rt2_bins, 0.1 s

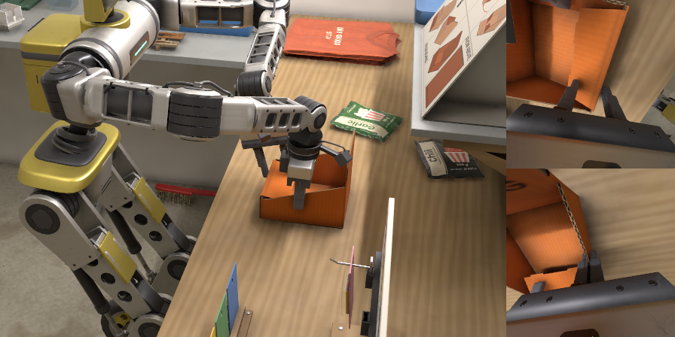R 477 -113 56, -4 0 -100, 2 -100 0, 2. L 411 2 56, 26 -1 -97, -97 0 -26, 43. Base. Camera 631 -1392 950, -16 83 -53, 98 20 1

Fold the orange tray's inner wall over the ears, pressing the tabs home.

0 128 128 128 128 128 128 255 129 128 125 128 139 128 155 128 128 128
